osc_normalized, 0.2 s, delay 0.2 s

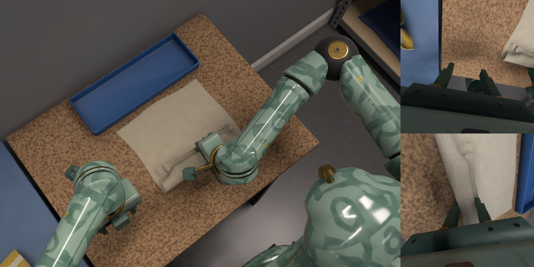R 468 2 30, 43 0 -90, 90 1 43, 36. L 441 257 133, -8 0 -100, 2 -100 0, 61. Base. Camera 232 274 1138, 24 -25 -94, -59 -81 6

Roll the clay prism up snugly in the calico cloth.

[0.019, 0.002, 0.007, -0.010, 0.140, -0.001, 0.48, 0.000, 0.000, 0.000, 0.000, 0.000, 0.000, -0.10, 0.000, 0.000, 0.000]
